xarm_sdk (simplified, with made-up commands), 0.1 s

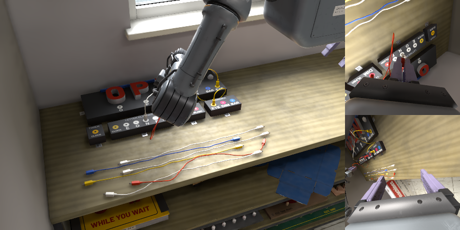R 209 -320 240, 13 51 -85, -18 -83 -53, 94. L 320 378 131, 24 37 -90, 54 71 44, 11. Base. Camera -694 686 897, 74 -27 -62, -34 -94 0
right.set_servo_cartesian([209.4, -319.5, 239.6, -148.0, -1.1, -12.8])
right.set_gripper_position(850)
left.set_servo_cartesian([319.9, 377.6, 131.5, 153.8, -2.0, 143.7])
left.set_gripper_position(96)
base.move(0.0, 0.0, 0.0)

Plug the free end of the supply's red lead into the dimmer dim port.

right.set_servo_cartesian([209.5, -319.5, 239.7, -148.0, -1.1, -12.8])
left.set_servo_cartesian([328.8, 322.9, 132.6, 156.1, 5.2, 147.7])
left.set_gripper_position(0)
